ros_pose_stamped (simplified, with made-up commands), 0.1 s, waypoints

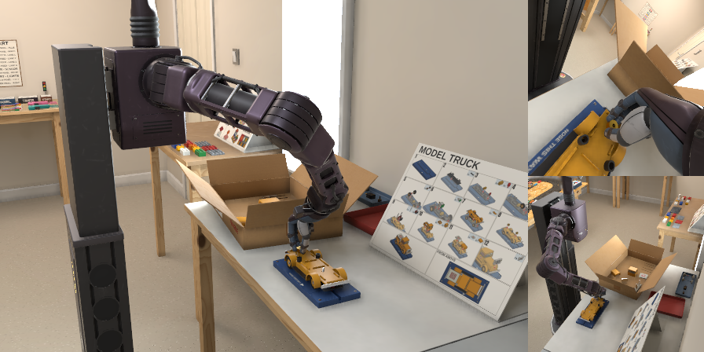R 334 -226 56, 0 -1 -100, -10 99 0, 10, tips 12 26 104, 20 47 105, 5 51 105, -8 34 51, -17 33 46. Base. Camera -217 -1262 575, 39 88 -28, 91 -41 -1
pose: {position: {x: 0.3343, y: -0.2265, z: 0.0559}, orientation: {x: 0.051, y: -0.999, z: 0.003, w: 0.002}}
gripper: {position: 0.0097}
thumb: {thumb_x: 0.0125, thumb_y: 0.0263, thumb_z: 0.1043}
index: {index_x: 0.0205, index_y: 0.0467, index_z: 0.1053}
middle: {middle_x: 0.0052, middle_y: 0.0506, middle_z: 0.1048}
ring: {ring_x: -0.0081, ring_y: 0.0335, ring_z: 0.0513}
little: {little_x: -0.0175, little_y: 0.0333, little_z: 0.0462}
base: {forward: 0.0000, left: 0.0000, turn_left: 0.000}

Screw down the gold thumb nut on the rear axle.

pose: {position: {x: 0.3352, y: -0.2272, z: 0.0560}, orientation: {x: -0.275, y: -0.961, z: 0.002, w: 0.002}}
gripper: {position: 0.0000}
thumb: {thumb_x: 0.0135, thumb_y: 0.0374, thumb_z: 0.1004}
index: {index_x: 0.0184, index_y: 0.0404, index_z: 0.1026}
middle: {middle_x: 0.0049, middle_y: 0.0460, middle_z: 0.1027}
ring: {ring_x: -0.0080, ring_y: 0.0344, ring_z: 0.0481}
little: {little_x: -0.0177, little_y: 0.0343, little_z: 0.0430}
base: {forward: 0.0000, left: 0.0001, turn_left: 0.000}
